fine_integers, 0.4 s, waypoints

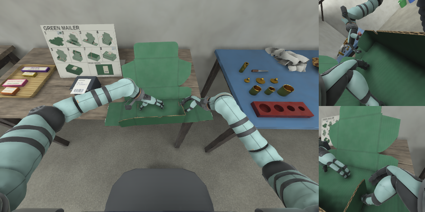R 482 -129 819, -18 70 -69, 98 7 -18, 36, tips 12 15 105, 18 63 106, 3 63 105. L 496 43 786, 1 -3 -100, -8 100 -3, 81, tips 14 22 97, 17 -100 98, 3 -100 99. Base. Head 0 48. Camera 142 -1 1340, 56 0 -83, 0 -100 0
48192,-12860,81851,-16977,-16958,-5228,3569,1168,1452,10471,1776,6270,10555,313,6293,10535,49558,4321,78601,-1320,31335,-462,8060,1428,2219,9682,1742,-10003,9782,341,-10037,9879,0,0,0,-2,8369

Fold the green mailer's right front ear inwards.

44819,-7953,81586,-17032,-16958,-5265,3309,1328,1707,10468,1752,6219,10538,311,6284,10548,49401,4452,77677,-1358,31388,-291,8060,1640,1695,9971,1737,-9998,9785,340,-9508,10110,9,5,1,-5,8368
